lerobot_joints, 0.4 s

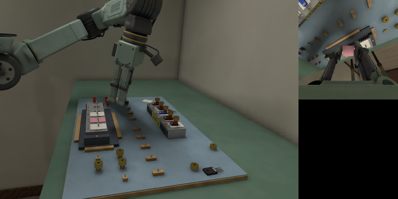R joints -11 115 78 105 53 103 -46, 497 -285 127, -14 19 -97, -80 -60 0, 33. Torso joints 569. Base. Camera 214 -783 292, 58 76 -29, 80 -60 5
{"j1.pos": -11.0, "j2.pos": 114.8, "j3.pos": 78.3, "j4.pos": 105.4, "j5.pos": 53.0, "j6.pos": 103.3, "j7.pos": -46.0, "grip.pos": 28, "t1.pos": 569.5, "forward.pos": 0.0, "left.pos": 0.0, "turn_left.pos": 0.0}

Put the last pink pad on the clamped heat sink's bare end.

{"j1.pos": -32.0, "j2.pos": 113.8, "j3.pos": 74.6, "j4.pos": 118.1, "j5.pos": 49.4, "j6.pos": 98.8, "j7.pos": -59.0, "grip.pos": 24, "t1.pos": 570.4, "forward.pos": -0.1, "left.pos": 0.1, "turn_left.pos": 0.0}
